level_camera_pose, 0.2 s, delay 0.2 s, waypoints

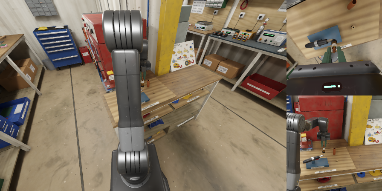R -6 444 662, 0 100 -1, 96 0 27, 19. Camera 1524, 0 69 73, 100 0 0
R499611415500600499596500527019

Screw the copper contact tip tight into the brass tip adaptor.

R499611416500600500563500578019
